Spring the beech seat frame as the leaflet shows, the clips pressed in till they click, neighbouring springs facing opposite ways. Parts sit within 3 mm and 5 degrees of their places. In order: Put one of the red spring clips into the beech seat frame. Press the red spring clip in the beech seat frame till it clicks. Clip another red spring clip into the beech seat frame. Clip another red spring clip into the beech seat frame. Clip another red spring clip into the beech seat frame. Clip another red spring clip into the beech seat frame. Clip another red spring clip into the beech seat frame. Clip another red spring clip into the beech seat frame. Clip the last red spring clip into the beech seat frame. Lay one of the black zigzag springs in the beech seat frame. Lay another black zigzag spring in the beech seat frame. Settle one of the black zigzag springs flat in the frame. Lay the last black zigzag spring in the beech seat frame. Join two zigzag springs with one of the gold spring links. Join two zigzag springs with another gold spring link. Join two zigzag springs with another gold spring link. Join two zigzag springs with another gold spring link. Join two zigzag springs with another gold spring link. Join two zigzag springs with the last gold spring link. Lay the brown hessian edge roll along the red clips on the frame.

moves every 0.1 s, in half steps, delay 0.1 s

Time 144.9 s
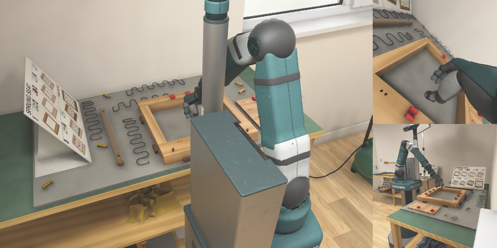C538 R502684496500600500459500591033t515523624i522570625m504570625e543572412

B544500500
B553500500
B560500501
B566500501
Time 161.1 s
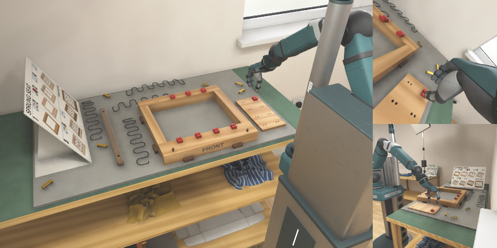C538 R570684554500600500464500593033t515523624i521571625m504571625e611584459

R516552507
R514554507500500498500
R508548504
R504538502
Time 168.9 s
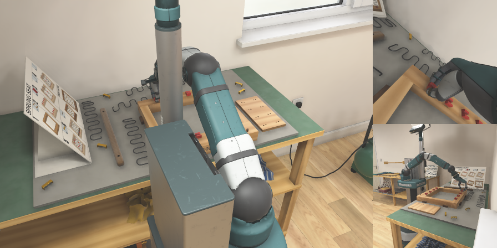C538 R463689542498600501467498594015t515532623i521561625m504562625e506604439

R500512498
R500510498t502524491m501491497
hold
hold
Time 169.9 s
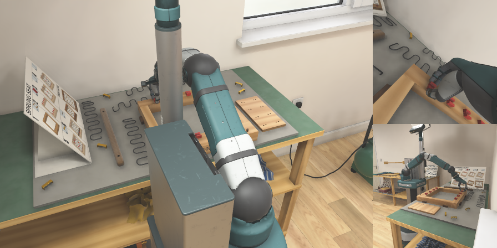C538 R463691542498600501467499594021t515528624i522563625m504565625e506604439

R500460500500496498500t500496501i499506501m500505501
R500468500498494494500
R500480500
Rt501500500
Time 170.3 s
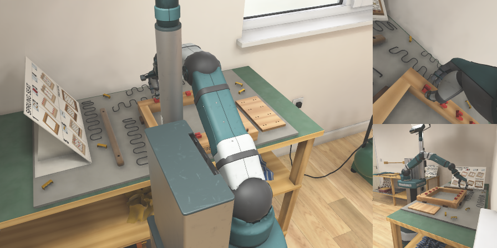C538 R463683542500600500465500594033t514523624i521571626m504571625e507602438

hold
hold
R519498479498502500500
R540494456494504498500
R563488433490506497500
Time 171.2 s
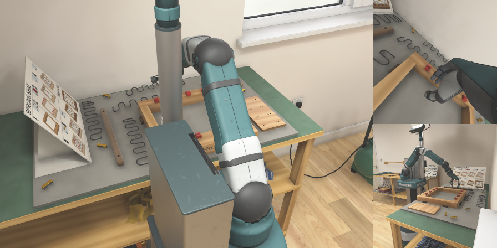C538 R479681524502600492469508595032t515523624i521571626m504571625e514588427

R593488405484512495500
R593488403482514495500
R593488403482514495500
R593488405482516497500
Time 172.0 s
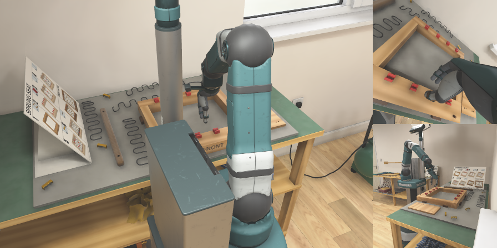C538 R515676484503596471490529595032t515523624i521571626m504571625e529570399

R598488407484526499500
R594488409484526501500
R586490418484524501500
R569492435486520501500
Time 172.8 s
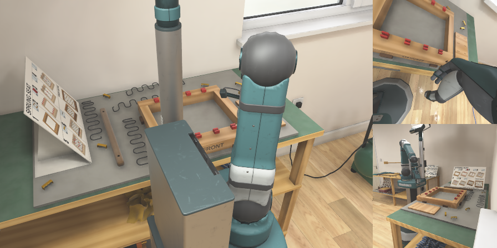C538 R542673455492589456516545588032t515523624i521571626m504571625e532566378

hold
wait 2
R502500500
hold
hold
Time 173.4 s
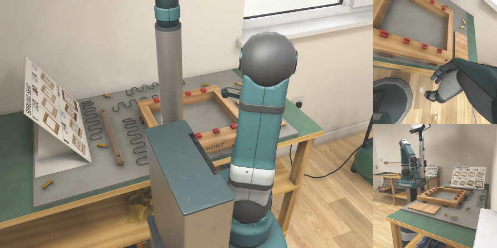C538 R543672454492589455517545588032t515523624i521571626m504571625e533566378

hold
B499500503
B498500511
B496500523
B494500535
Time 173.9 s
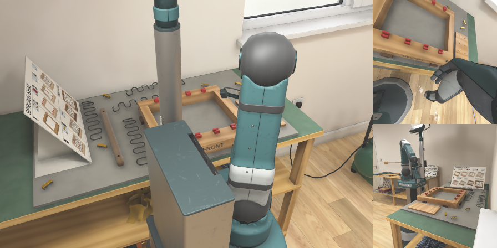C538 R541672455492589455515545588032t515523624i521571626m504571625e532566378

B491500547
B490499557
B488499566
R498500500 B487499572
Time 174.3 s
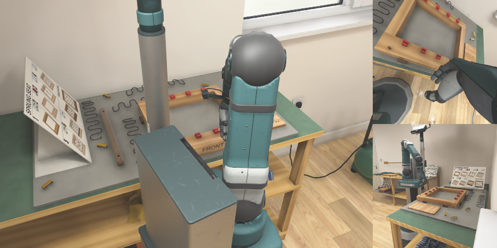C538 R525672456499589455503545589032t515523624i521571626m504571625e528566378

B486499578
R498500498500498500500 B485499582
B484499583
B485499582
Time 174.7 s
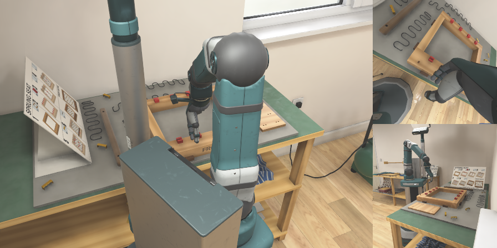C538 R500673452509589455482545587032t515523624i521571626m504571625e520566378

R500498500 B486499580
B486499576
B487499570
B489499562
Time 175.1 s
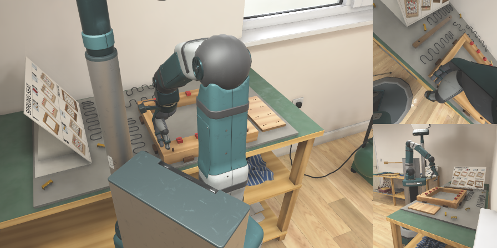C538 R476672444519589459463545581032t515523624i521571626m504571625e512566375

B491499552
B492500541
R502500500 B494500530
B497500518
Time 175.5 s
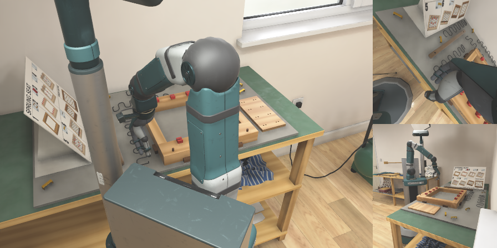C538 R463672436525589462452545575032t515523624i521571626m504571625e507566373

R502500502500502500500 B501500510
B511500515
B525500531
B539501550
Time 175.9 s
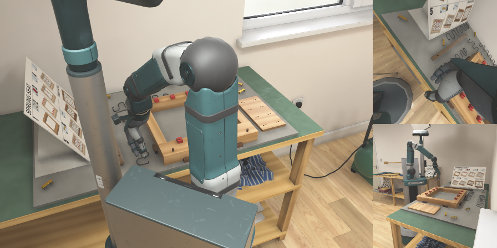C538 R460672435526589463449545573032t515523624i521571626m504571625e507566373

R500502504 B548502562
B550503566
B546502560
B537502547
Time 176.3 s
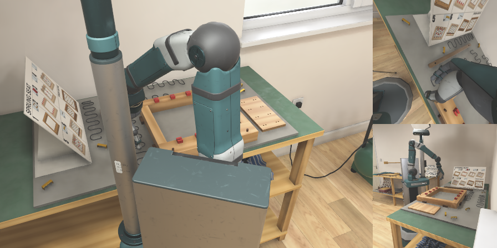C538 R453673445532589467438545564032t515523624i521571626m504571625e510566390

B524501530
hold
R502498496
hold
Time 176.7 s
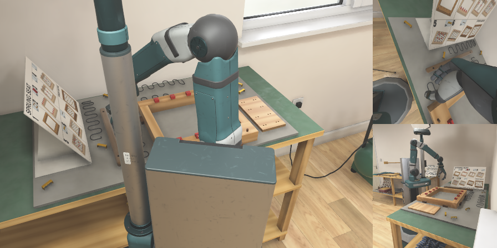C538 R450673449534589470433546559032t515523624i521571626m504571625e510566401

hold
hold
R500500500
R500500500
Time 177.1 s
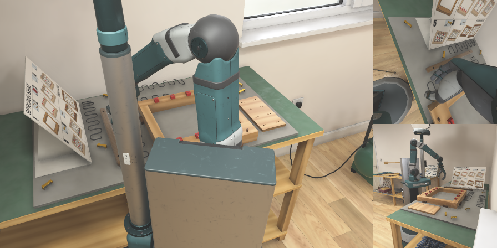C538 R450672449534589470433545559032t515523624i521571626m504571625e511566400

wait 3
Rt502501500i500502500
Rt523512499i501518500m500509502
Rt545532488i503542494m500532503
Rt550551472i505563478m500565491
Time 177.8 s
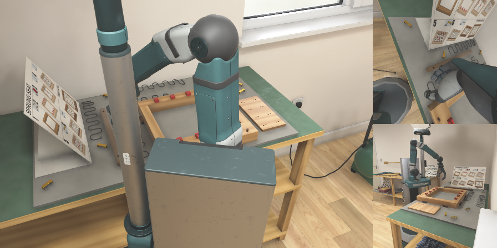C538 R450672449534589470433545559033t520525625i521574626m504572626e511566400

Rt529561458i505556471m501565481
Rt498556457i503532478m501549475
Rt491533473i501511489m501523482
Rt492513489i499500500m500509492
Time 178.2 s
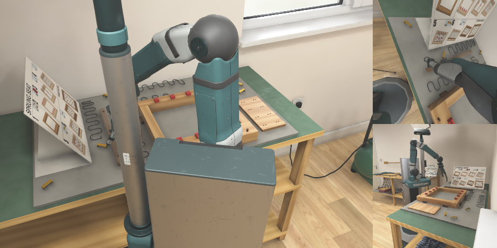C538 R450672449534589470433545559039t570587586i526640601m504642612e511566400

Rt497496504i495483515m499487510
Rt494481512i490451528m499441521
Rt483467513i491423525m501403496
Rt471457504i496425511m502411461
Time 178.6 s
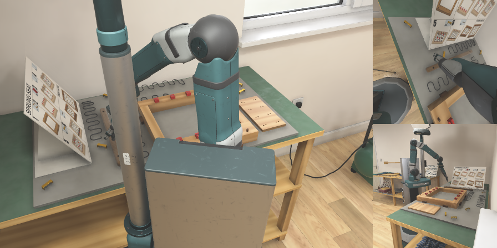C538 R450672449534589470433545559019t559596581i522625614m504633618e511566400

Rt468460496i500453500m502449453
Rt478472495m501485471
Rt488486495m501497492
Rt496497498i500498499m500499494
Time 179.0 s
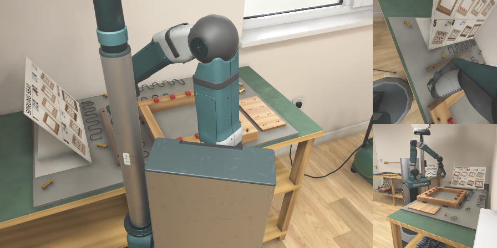C538 R450672449534589470433545559000t525547584i517553626m506544579e511566400

R497502510500502502500t497498497i500495499
R490504533504506504500
R481510561506510508500i500496499
R474514587510512509500
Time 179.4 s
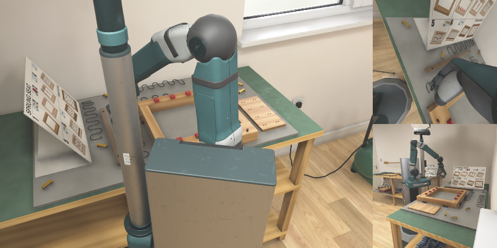C538 R449673453532590470434543562000t521545581i517549625m506543574e508566403

R471516610513516513500i500499500
R474518621515518513500
R480518627517518513500
R488518629517516513500
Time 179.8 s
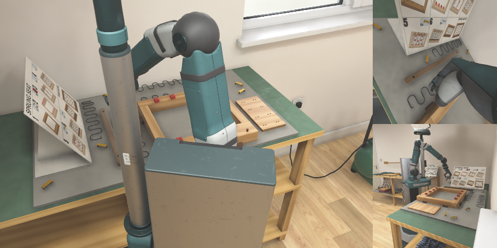C538 R443676472522594474438534571000t521544580i517547624m506543574e501568412

R496518628519518513500
R504518630519518513500
R510518630519518511500
R516518629516516509500
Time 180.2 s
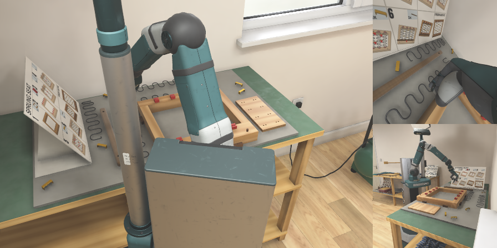C538 R441680498511598483445521581000t521544580i517547624m506543574e495573425

R522518629516516509500
R528518629518516509500
R534516626518516509500
R542516624518516509500
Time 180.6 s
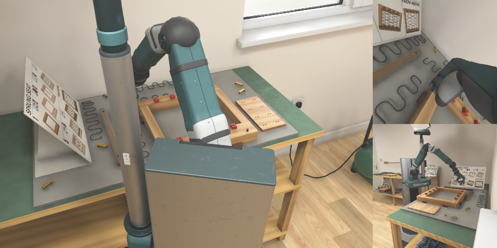C538 R444684524504600492454509588000t521544580i517547624m506543574e493580439

R546516624518516507500
R552518622518516507500
R556516619518516507500
R562516615518516505500
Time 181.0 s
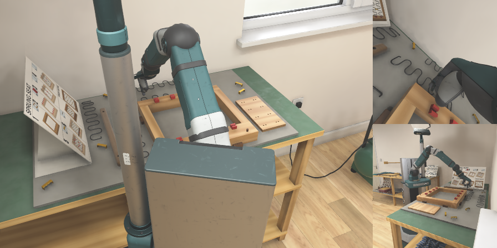C538 R452687549499600503464497593000t521544580i517547624m506543574e493590452

R568516613518516505500
R572516613518516505500
R571514607516514503500
R571514599516514503500
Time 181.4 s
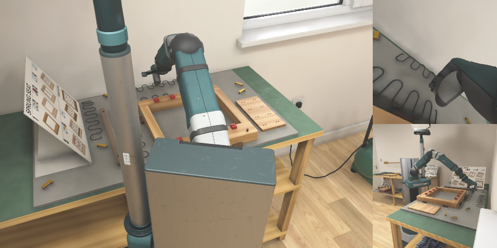C538 R464690573496599515475485596000t521544580i517547624m506543574e497601463

R564512585514512503500
R551510564512510501500
R534506540508506502500
R519502519
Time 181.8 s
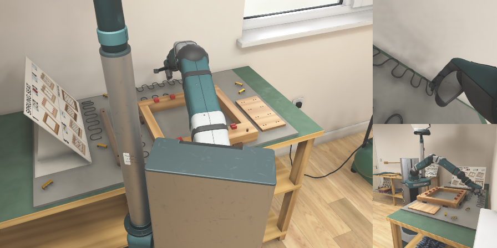C538 R476693590496597523483476596000t521544580i517547624m506543574e501613472

hold
hold
hold
hold
R502520502
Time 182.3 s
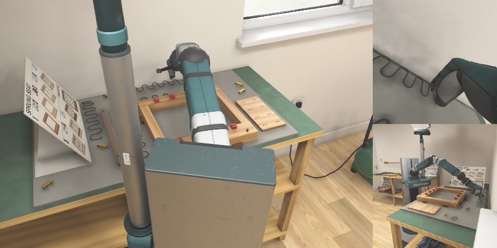C538 R479693593496597525485475595000t521544580i517547624m506543574e502615473

R504540500
R512546495
R521534489502502500500
R541518478502506500500
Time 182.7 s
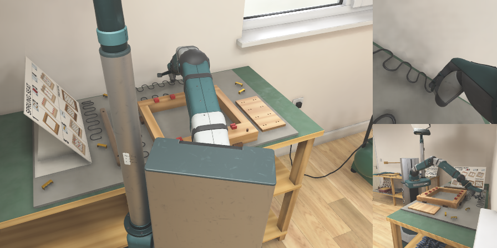C538 R480700593496597525485475596000t521544580i517547624m506543574e502617474

R557508469500508500500
R558500467500508500500
R549500472500506500500
R529500485498504500500
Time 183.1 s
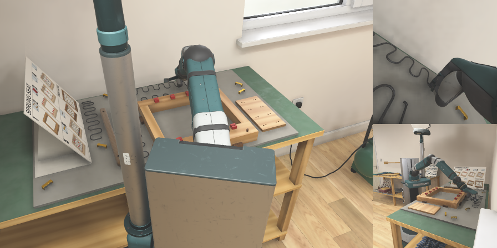C538 R489702587497596526489474596000t521544580i517547624m506543574e506612472

R512496495
R502484502
R498470504
R498456502
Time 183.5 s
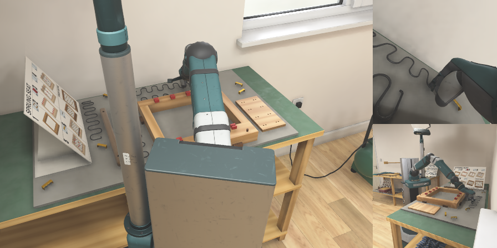C538 R493701585497597525491474596000t521544580i517547624m506543574e508609471

R498450500
R500454498
R500466500
R500482500
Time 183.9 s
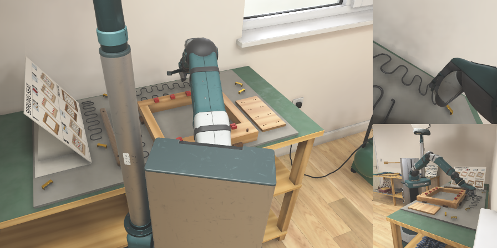C538 R493692585497597526491474596000t521544580i517547624m506543574e508605468

hold
hold
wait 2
Rt500500502i499504501
Rt500499515i498518504
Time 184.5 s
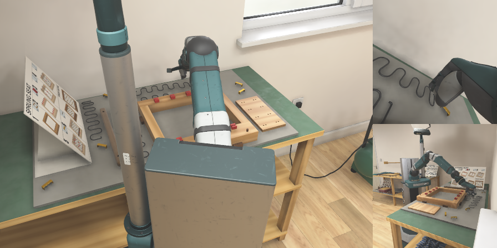C538 R493689585497597525491474596000t521544580i517547624m506543574e508604468

Rt497483537i497538504
Rt495455542i498550500
Rt495448529i500538498
Ri501526495
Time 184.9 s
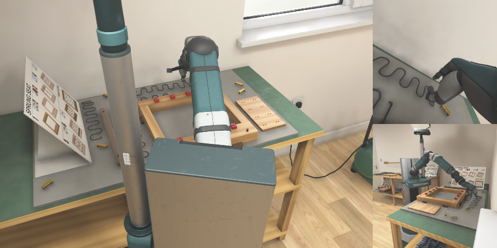C538 R493689585497597525491474596030t517520622i515587628m506543574e508604468

Rt499479498
hold
hold
Rt500498499
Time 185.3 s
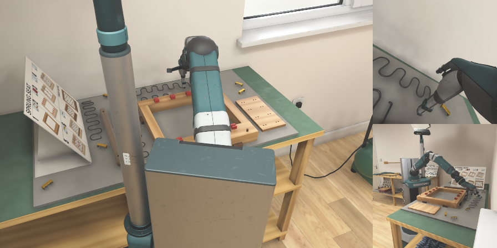C538 R493689585497597525491474596070t515489623i515605624m506543574e508604468

R494500500498498500500t500511501i500489501
R484504505496496498500t500514501
R476506507492496498500t500514499i500487500
R472506509492496498500t500511493i500487490
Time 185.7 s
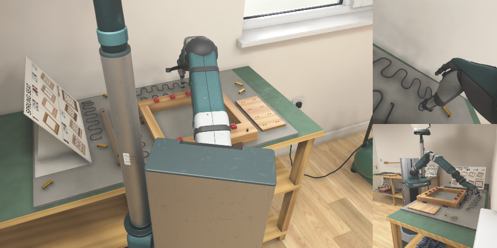C538 R491690586498597524489476597055t515499624i516595625m506543574e507605468

R470506507492494498500t500512485i500486484
R472506507492494496500t500511484i500488484
R472508507490496498500t501511488i501491490
R470506507490496498500t501512494i501490497
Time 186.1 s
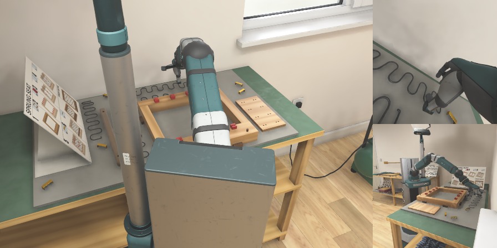C538 R485691587499599517485483597032t516514610i516578609m506543574e505609470

R470506507492496498500t501510498i501489499
R472506507492494498500t501511499i501489500
R472508507492494496500t501507500i501495500
R470506509492494496500t501505500i501496500
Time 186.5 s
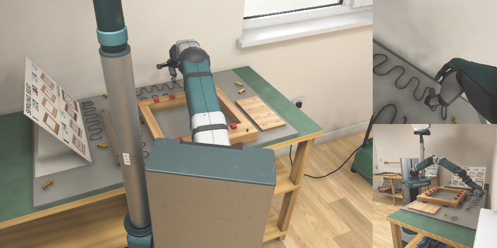C538 R479693589500599511482489598013t517527606i517565608m506543574e502614473

R470506507492496498500t501500500i500498500
R472506507490496498500t500499500
R472506507492496498500t500501500
R472506509492496498500t499501499i500497499
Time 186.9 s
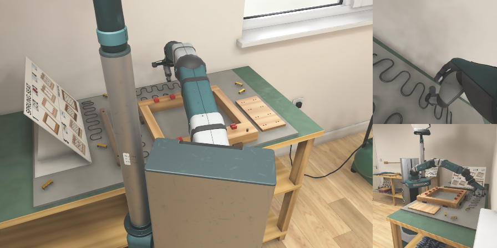C538 R474694590501600504479496598010t518529607i518563608m506543574e500622476

R478504505494496498500t500502500i500499500
hold
Ri500501500
R500500500
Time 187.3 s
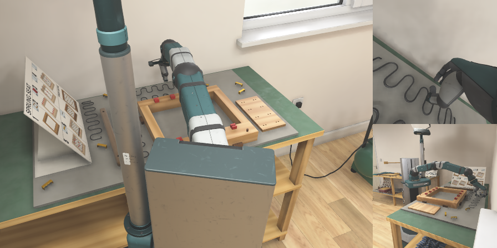C538 R470695591502600501477500597007t518531606i518562608m506543574e497630478

hold
hold
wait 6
R500518500
R500538500
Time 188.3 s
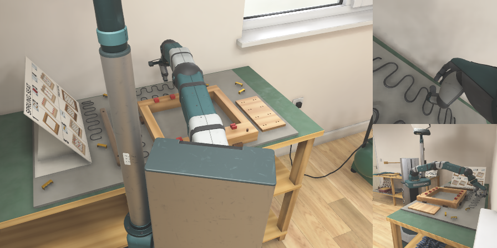C538 R470695591502600501477500597007t518531607i518563608m506543574e497630478

R500546500
R500536500
R502522498
hold
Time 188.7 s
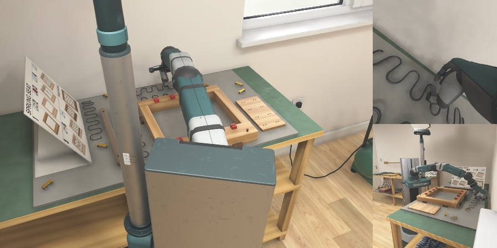C538 R470703591502600501477500597007t518531607i518563608m506543574e497633478

hold
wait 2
Rt500505500i500495500
hold
hold
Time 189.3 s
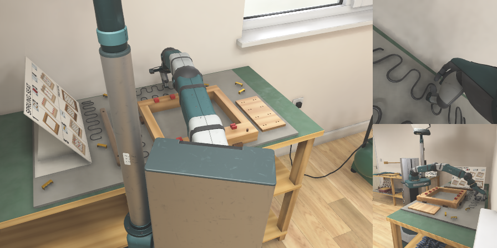C538 R470704591502600501477500597006t518532607i518562608m506543574e497633478

Ri501495500
Rt500501500i501495500
Rt500501500i501495500
Rt500496500i500495500
